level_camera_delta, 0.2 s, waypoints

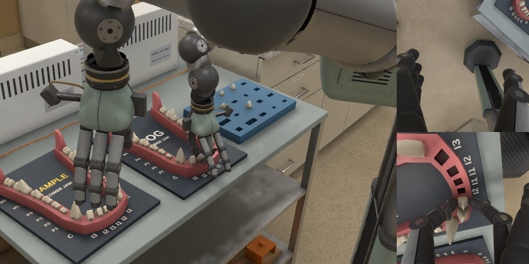R 46 818 1161, 1 100 0, 59 -1 -81, 15, tips 0 -17 145, 23 93 137, 0 16 147, -23 95 136. L -107 479 641, 0 100 0, 18 0 98, 126, tips 0 76 145, 23 -74 147, 0 -74 147, -23 -74 147. Base. Camera 882, 3 54 84, 100 -5 0

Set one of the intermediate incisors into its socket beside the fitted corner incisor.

R500498500500500500502t500499500i500501500m500501500r500501499 L500500500500500500500 B500500500
